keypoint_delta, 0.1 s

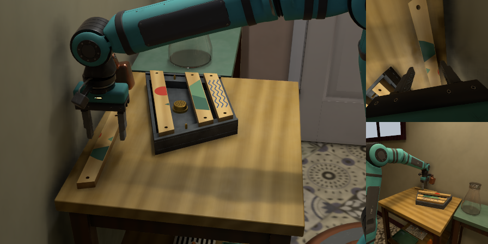R -188 632 951, 0 100 0, -99 0 13, 65. Camera 679, -1 54 84, 100 2 0

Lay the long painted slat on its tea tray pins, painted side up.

R500502500
